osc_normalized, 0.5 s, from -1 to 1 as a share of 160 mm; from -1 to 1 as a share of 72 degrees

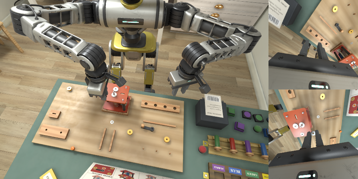R 449 -80 201, 1 0 -100, 100 -9 1, 15. L 402 218 184, 0 0 -100, 34 -94 0, 30. Base. Camera 758 59 742, -53 -4 -84, -7 100 0

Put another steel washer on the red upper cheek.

[-0.107, 0.378, -0.168, 0.000, 0.000, 0.000, 0.87, 0.000, 0.000, 0.000, 0.000, 0.000, 0.000, 0.46, 0.000, 0.000, 0.000]
